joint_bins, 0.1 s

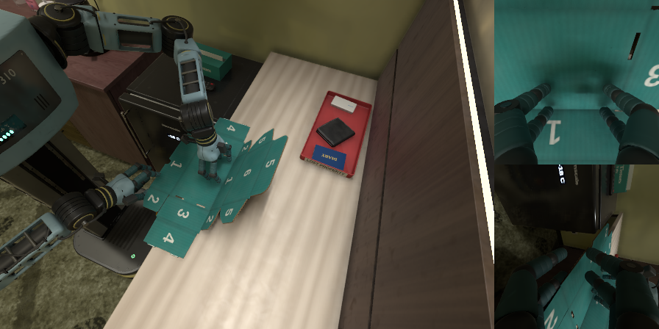R joints 19 40 -62 126 47 -38 -13, 327 69 875, 20 84 -51, 12 49 86, 24, tips 19 -20 131, 19 20 131, -19 20 131, -19 -20 131. L joints 71 47 -83 104 -114 81 148, 503 181 881, 20 0 -98, -1 100 0, 67, tips 19 42 131, 19 -42 131, -19 -42 131, -19 41 131. Torso joints 694. Base. Camera 711 -170 1534, -17 51 -84, 93 37 4

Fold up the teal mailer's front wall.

134 123 131 132 125 112 138 53 128 128 128 128 128 128 128 128 128 128 128 128 128 128 128 128 128 128 128 152 128 128 128 128 128 128 128 128 128 128 128 128 128 128 128 128
